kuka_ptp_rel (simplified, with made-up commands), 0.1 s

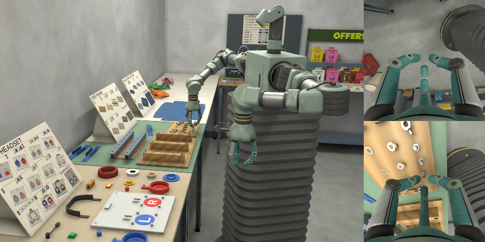R joints 64 92 -98 116 -125 70 72, 276 -499 50, 0 0 -100, -46 89 0, 20, tips 0 -18 146, 16 9 146, -15 9 146. L joints 100 87 -106 130 -125 103 -79, 315 410 188, 0 0 -100, 0 -100 0, 21, tips 0 19 146, 16 -9 147, -16 -9 147. Torso joints 434. Base. Camera 769 1544 702, -20 -94 -29, -98 20 1

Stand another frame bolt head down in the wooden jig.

R: PTP_REL {A1 -0.73, A2 -0.71, A3 -0.69, A4 -0.92, A5 -0.05, A6 -1.63, A7 0.71}
R: GRIP(20.1)
L: GRIP(21.2)
